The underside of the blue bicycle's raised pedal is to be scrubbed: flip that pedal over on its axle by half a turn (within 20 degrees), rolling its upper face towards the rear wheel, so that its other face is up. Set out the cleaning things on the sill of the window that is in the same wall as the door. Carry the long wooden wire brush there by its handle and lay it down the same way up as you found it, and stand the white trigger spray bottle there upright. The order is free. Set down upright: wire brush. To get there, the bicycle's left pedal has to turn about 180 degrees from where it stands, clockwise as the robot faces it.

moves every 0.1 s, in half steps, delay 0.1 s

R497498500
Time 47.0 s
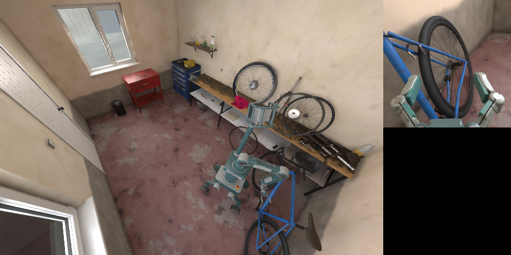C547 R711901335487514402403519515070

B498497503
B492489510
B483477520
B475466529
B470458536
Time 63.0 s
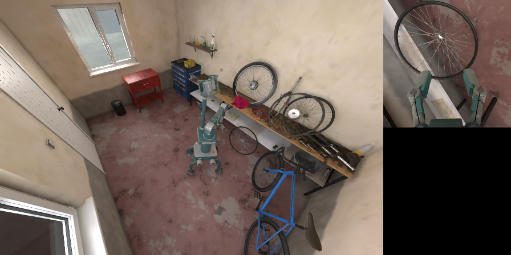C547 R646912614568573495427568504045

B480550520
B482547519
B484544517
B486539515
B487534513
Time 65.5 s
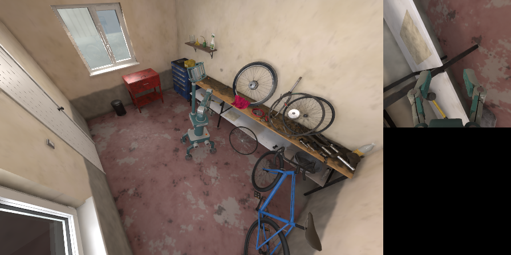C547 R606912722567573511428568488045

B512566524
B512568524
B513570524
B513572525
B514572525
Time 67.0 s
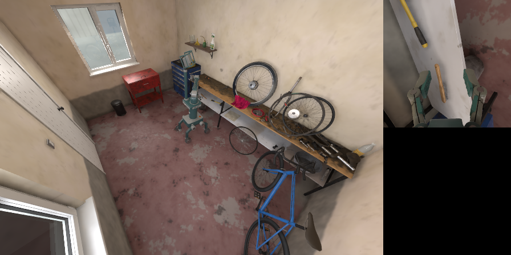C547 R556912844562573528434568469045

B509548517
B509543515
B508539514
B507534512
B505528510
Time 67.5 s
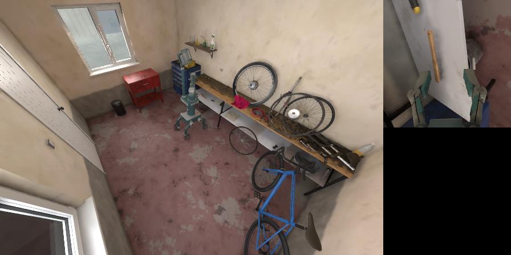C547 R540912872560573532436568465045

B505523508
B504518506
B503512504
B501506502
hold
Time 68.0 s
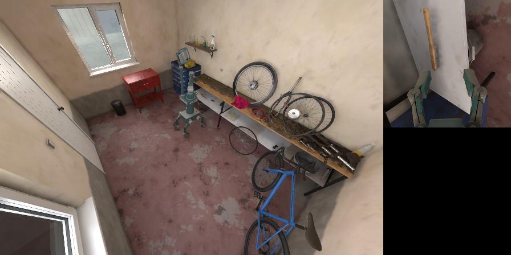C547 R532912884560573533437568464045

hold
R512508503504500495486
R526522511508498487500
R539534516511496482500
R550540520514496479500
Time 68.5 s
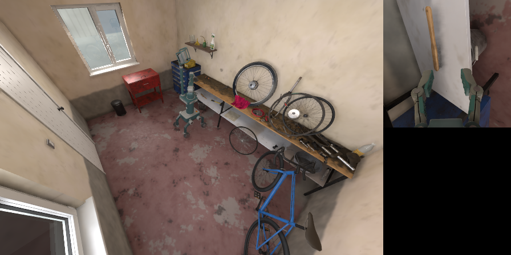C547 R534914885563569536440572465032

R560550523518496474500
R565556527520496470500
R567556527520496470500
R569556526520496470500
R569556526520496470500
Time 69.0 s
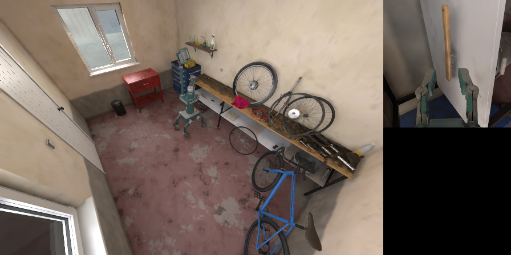C547 R551929892575546547461589476031

R565554527520494470500
R557546523517494472500
R548540517513496478500
R535528514511498484500
R524520509509498488500
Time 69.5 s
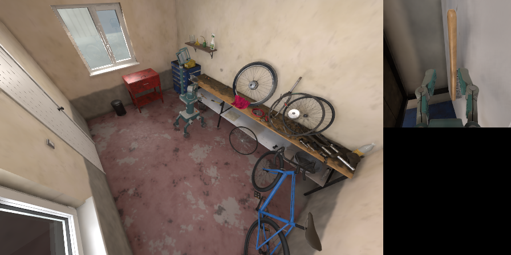C547 R568943899582517555486599490031

R512508503505498494500
R504500499
hold
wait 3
R497496500
R498496501
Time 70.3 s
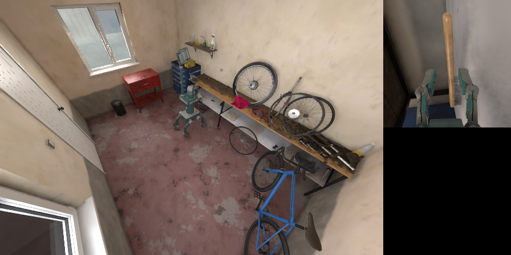C547 R571946901582511556491599494031

hold
hold
hold
R513502508
R529508516
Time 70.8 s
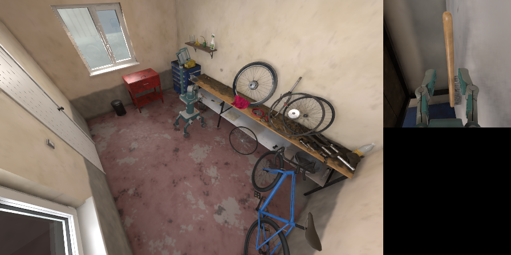C547 R572947902582511556491599494031

R537508520
R537506523
R535502524
R534498522
R532496519
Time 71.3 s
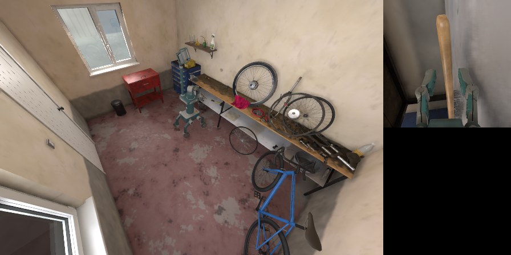C547 R581948908582510556491599494031

R526496515
R514496509
R504496502
hold
R499496498500500500469
hold
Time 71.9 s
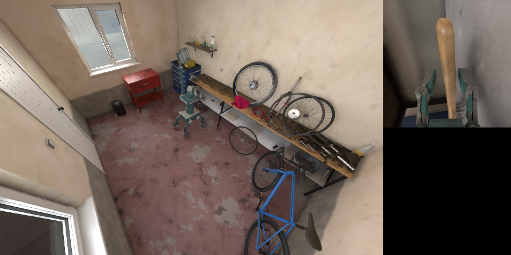C547 R586948911582511556491599494031

hold
hold
hold
hold
hold
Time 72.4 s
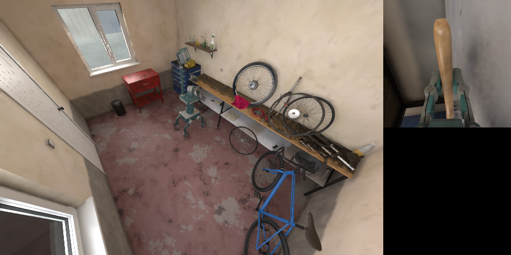C547 R586949911582511556491599494012

hold
R502472499
R499448498
R482428496502500499500
R461420491502498499500
R443418490502494499500
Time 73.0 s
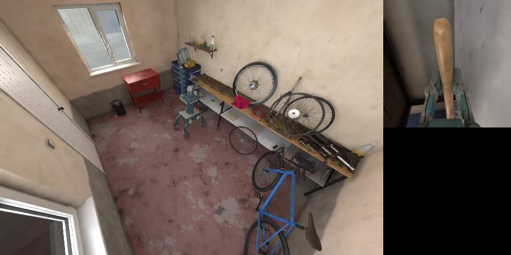C547 R583937910582511557492599493012

R429420488502492499500
R423422487502494496500
R420420487502494496500
R423422487502492499500
R422420486502492499500
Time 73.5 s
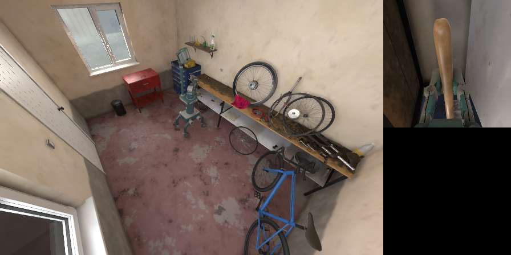C547 R563917907578509562494600493012

R422422486500492497500
R420420487500492497500
R422420488503494498500
R420422487503494498500
R420422487500492497500
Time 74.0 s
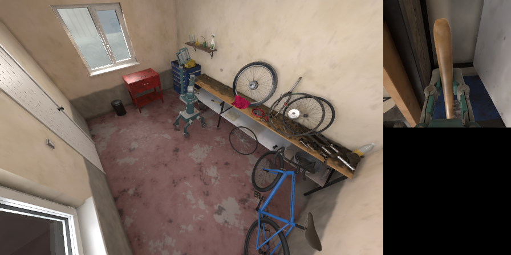C547 R541896903573508568496600493012

R422420486500492497500
R422420486502492499500
R420422487502492499500
R420422487502492499500
R422422486502492499500
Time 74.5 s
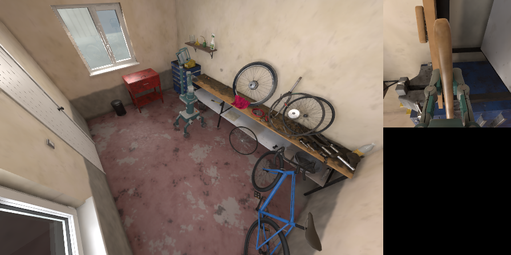C547 R517874899567507574498600492012

R423422487500492497500
R426418490500492497500
R433412497502494499500
R446406508503494500500
R469404525
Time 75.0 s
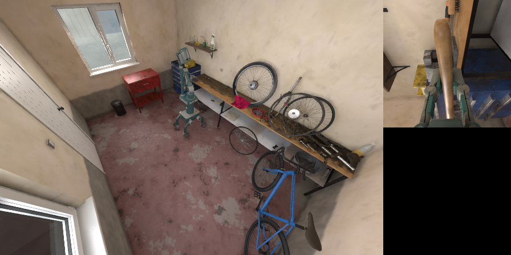C547 R499851898562506578500600492012

R493402540502496499500
R514404552
R531412555501500502500
R539418559
R543420561502500503500
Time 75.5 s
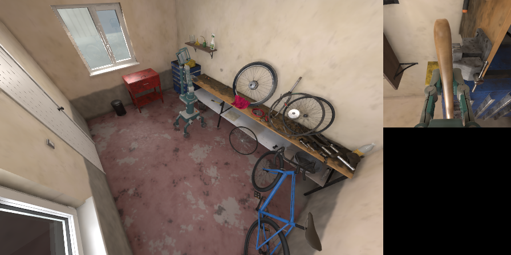C547 R502829910561506579500600492012

R543424558
R539428553501502502500
R533438545
R525452534
R513472518501500502500
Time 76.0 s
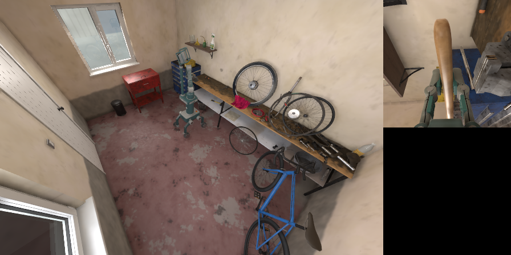C547 R512811925562507578499600492012

R502490503
hold
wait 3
R502498496501500502500
hold
R499496496
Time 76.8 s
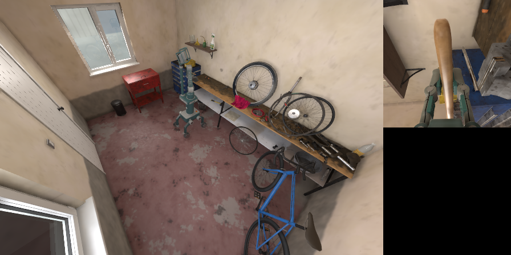C547 R513809927562507579498600493012

hold
hold
hold
B497501504
B491502512
B484503520
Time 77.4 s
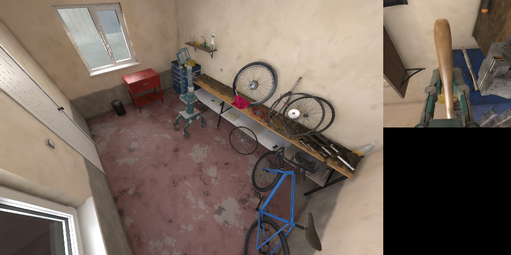C547 R511809926561507579498600493012

B477504527
B471505535
B465505543
B460506550
B455506556
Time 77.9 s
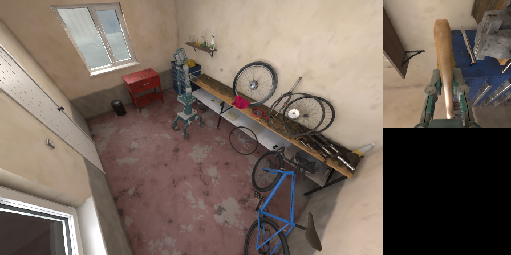C547 R483809921552507585499600492012

R500496497 B450507561
B446507566
B443507571
B439507575
B437507578
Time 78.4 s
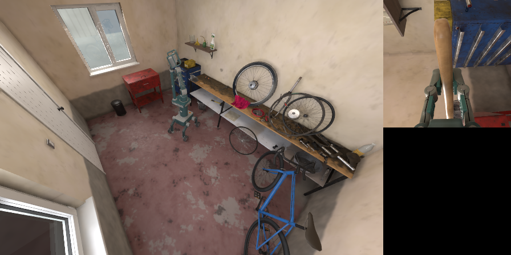C547 R426809899530507595501600492012

B435507581
B435507581
B434507582
B434507581
B434508581
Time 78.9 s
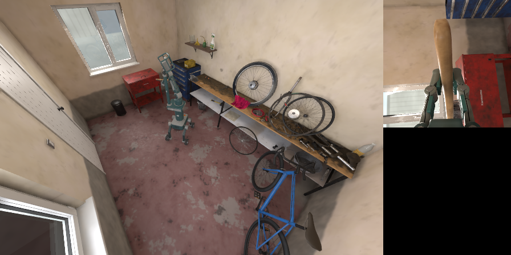C547 R364809852500507600503600493012

B436508579
B439507577
B442507572
B445506568
B449506563
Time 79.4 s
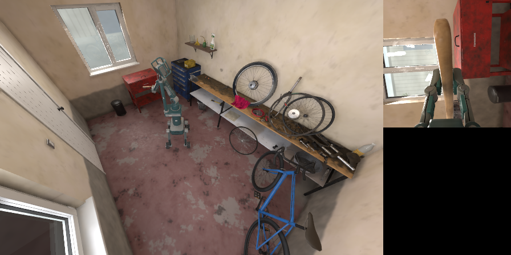C547 R317809784468507594505600494012

B454506558
B459506552
B464506545
B470505538
B476504531
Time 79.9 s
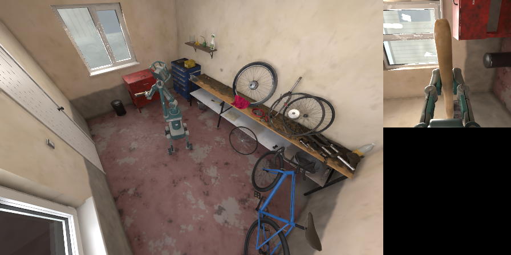C547 R301809739451507587506600495012

B482503523
B488502515
hold
B499502504
B500507509
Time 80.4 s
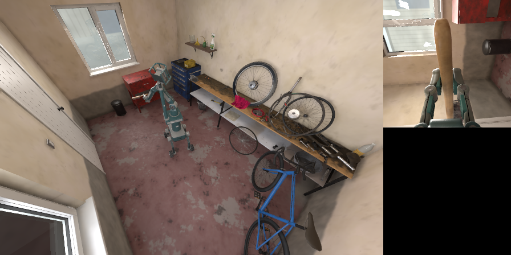C547 R297809720444507583506600496012

B498513516
B497520524
B495525531
B494530538
B493535545
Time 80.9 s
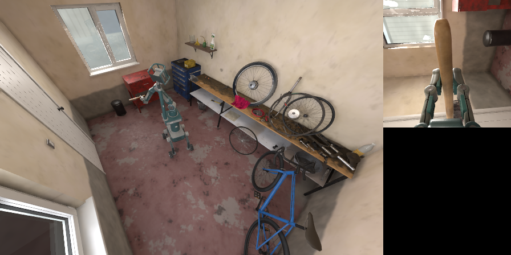C547 R284809704437507578507600496012

B493539552
B492543558
B491546562
B489550568
B488554572
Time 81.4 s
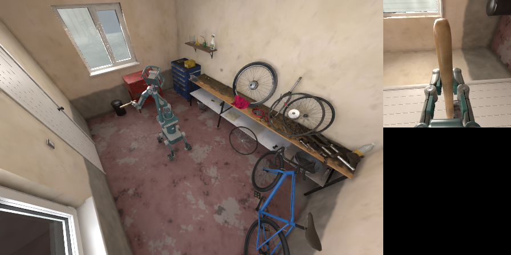C547 R260809664424507564507600498012

B488557575
B488559577
B487560580
B486561582
B486562583
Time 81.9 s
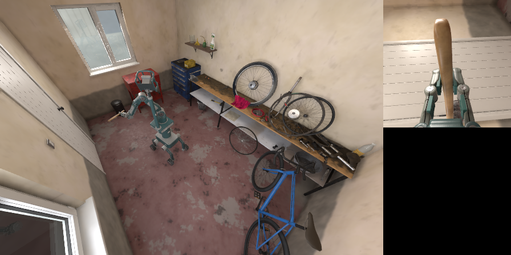C547 R239809595409507540508600500012

B486563584
B486562583
B486561582
B487559578
B488557577
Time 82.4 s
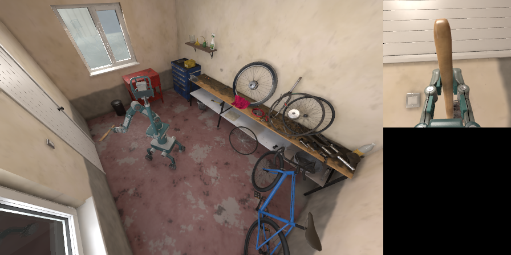C547 R240809517401507510507600502012

B488555574
B489552569
B490549564
B491545560
B492541555
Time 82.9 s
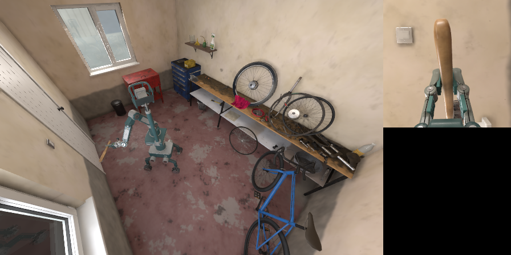C547 R264809447402507480506600504012

B493536548
B495531541
B496526535
B497521528
B497516521
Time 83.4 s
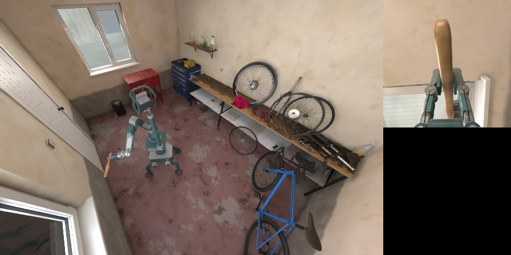C547 R285809413407507464505600505012

B498510513
B500504506
B504503504
B511507507
B521515513
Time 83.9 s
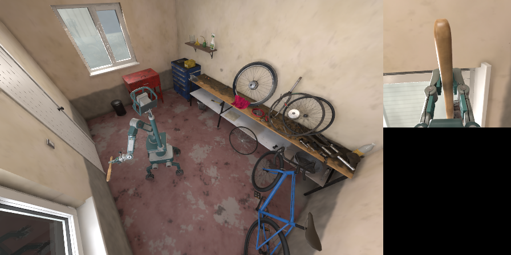C547 R290809406408507461505600505012

B529522519
B536528524
B542532529
B547535532
B550537534
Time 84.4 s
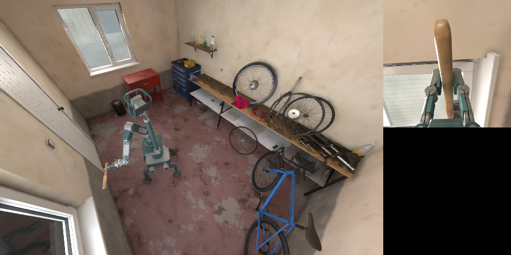C547 R285809381412507453505600506012

B552539536
B553540537
B553540537
B550538535
B546535533
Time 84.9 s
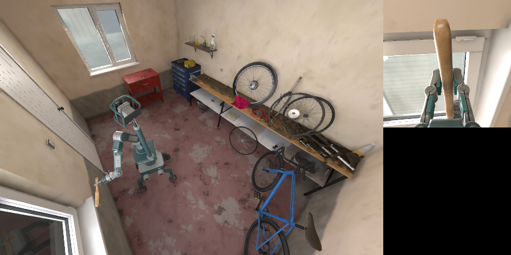C547 R282809343420507441504600507012

B542531530
B537527526
B530522521
B522516515
B514510509
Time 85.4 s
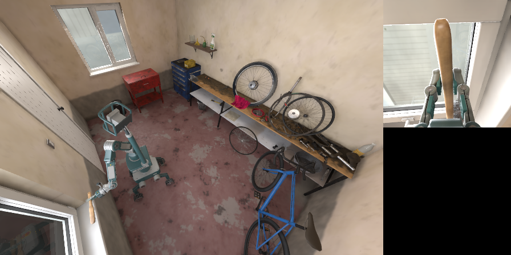C547 R283809317425507434503600507012

hold
hold
hold
hold
hold
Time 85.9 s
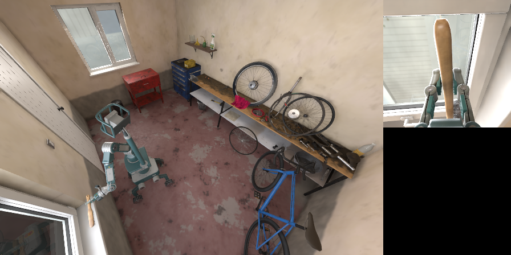C547 R283809313427507433503600507012

hold
R492512493 B500500500
R482530486500498500500
R472546479500496500500
R467554472499496498500
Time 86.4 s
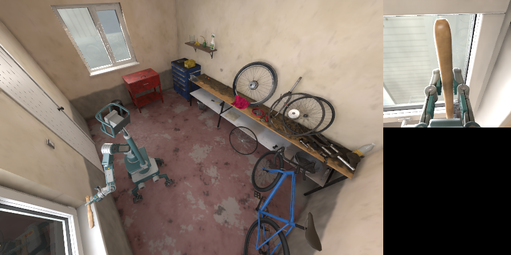C547 R280814310427507432503600507012

R461564467499496498500
R458572464500494500500
R457574465500494500500
R459572465
R466564471499496498500
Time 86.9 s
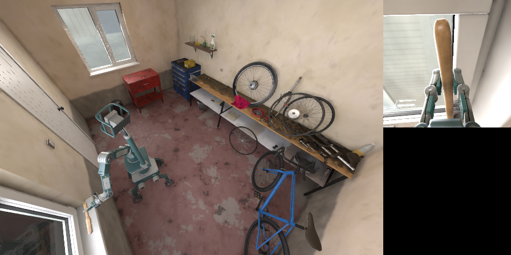C547 R269834300430507429503600508012

R470554477
R480542483498496501500
R487534490
R494532495499498498500
R496532498
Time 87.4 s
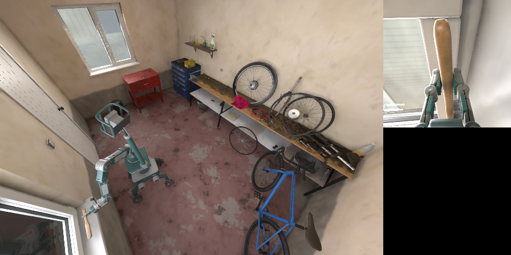C547 R263848294432507427502600507012

R498528501
R500524503
R500514503
hold
hold
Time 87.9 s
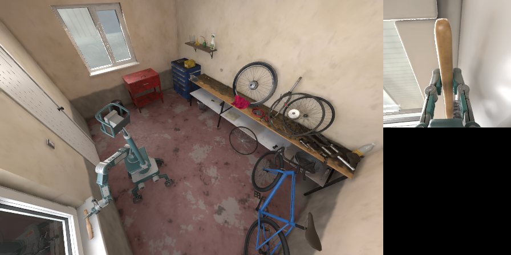C547 R262854294432506427503600506012

R500500503504500502515
hold
hold
R502496503
R510494513
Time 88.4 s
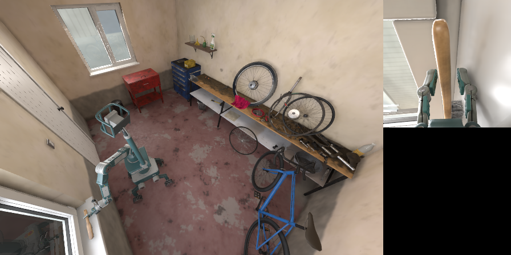C547 R262855294432507427502600507028

R523494528
R536490545502500499500
R542484563504500499500
R523478578513502500540
R489468586524502499540
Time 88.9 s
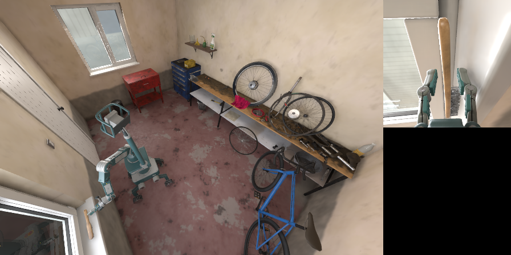C547 R269853303432509427503600509028

R464460586533502498540
R456458588538502497532
R453458587539502499500
R453458587539502499500
R454460586539502499500
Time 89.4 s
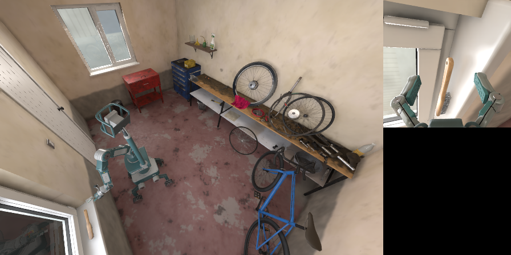C547 R261844326431531434505592538070

R454460586538502497500
R454460586536502498500
R454458589536502498500
R454460586538502497500
R456460582536502498500
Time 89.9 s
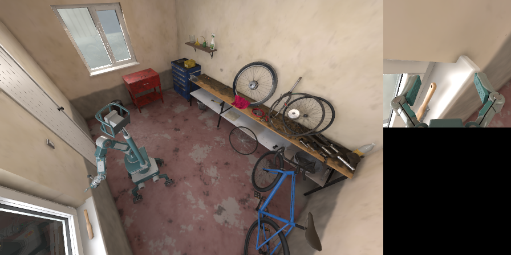C547 R248834350432553450507573568070

R458462578534502499500
R462466573532502499500
R464466572532502499500
R464466572532502499500
R462466570530502497500
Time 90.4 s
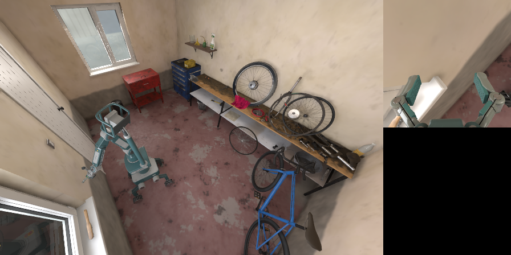C547 R237825370432567469508548587070

R460466574532504499500
R458462581534502499500
R458460584536502498500
R460462580536502498500
R465468571532502499500
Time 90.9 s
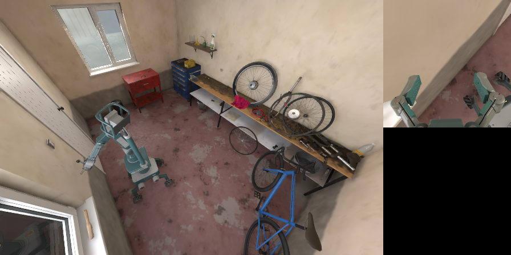C547 R226815391433574492510520597070

R470472557524502499500
R480480540517500500500
R491488522510500500500
hold
R500496503
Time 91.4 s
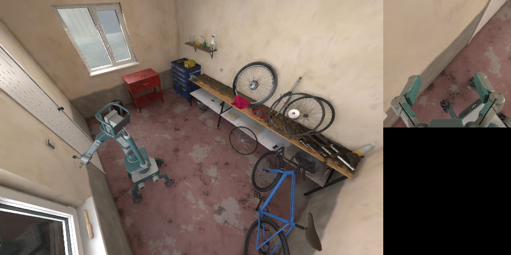C547 R219810404434575507511500599070

hold
B500499499
B499495495
R501498502 B497489489
B495482482
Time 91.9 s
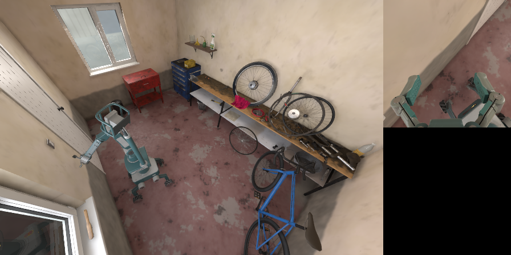C547 R219810405434574508512500599070

B493476475
B491470469
B490464462
B488459457
B486455451
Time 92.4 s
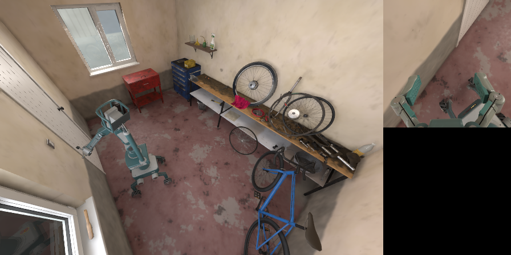C547 R210810435435574516524500597070

B484451446
B483447442
B482443439
B480439434
B479436431
